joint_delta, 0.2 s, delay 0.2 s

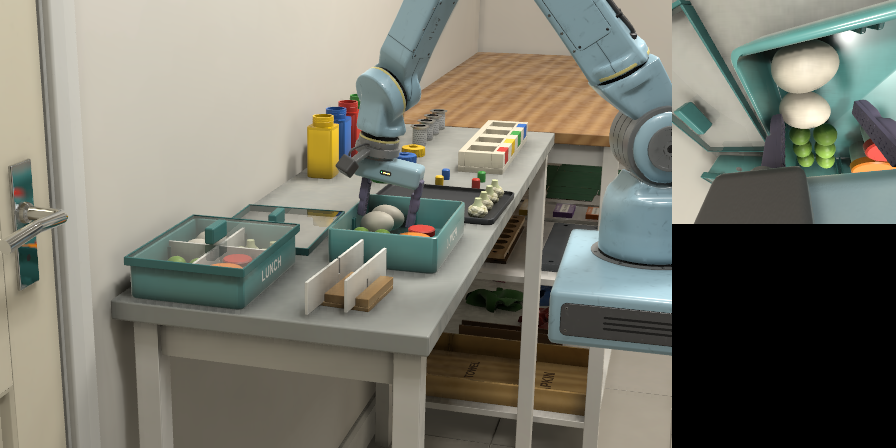R joints -20 30 -20 126 28 21 58, 494 27 52, 17 0 -99, -99 2 -17, 68. Torso joints 520. Base. Camera 54 1686 516, 27 -92 -28, -96 -28 0

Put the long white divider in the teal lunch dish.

R496491497511500497502500 B500500500
